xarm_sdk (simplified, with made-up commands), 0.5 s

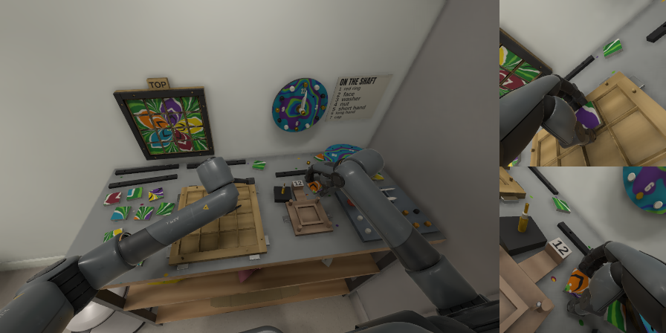R 524 -353 16, 1 0 -100, 98 17 1, 59, tips 17 9 124, 27 84 125, 6 84 125, -13 40 67. L 557 -23 32, 0 1 -100, -100 8 0, 44, tips 16 -16 124, 26 -77 125, 6 -77 124, -14 -43 56. Base. Camera 129 -17 548, 71 -15 -69, -21 -98 0
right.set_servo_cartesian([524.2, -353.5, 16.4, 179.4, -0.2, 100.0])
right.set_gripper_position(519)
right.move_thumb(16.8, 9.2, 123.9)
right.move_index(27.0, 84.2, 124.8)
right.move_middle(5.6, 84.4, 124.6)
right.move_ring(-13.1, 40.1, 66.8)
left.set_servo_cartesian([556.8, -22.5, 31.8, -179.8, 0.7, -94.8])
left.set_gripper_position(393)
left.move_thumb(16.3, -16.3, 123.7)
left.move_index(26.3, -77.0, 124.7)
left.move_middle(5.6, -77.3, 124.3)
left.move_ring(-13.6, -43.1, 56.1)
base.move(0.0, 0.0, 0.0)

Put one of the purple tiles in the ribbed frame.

right.set_servo_cartesian([524.7, -353.8, 14.1, 179.2, -0.3, 100.0])
right.set_gripper_position(295)
right.move_thumb(16.6, 15.3, 123.5)
right.move_index(26.5, 74.6, 124.8)
right.move_middle(5.6, 74.6, 124.7)
right.move_ring(-13.1, 40.1, 66.1)
left.set_servo_cartesian([557.5, -22.7, 29.8, -180.1, 0.8, -94.8])
left.set_gripper_position(453)
left.move_thumb(16.3, -12.3, 123.8)
left.move_index(26.3, -81.2, 124.5)
left.move_middle(5.6, -81.4, 124.4)
left.move_ring(-13.4, -43.2, 56.2)
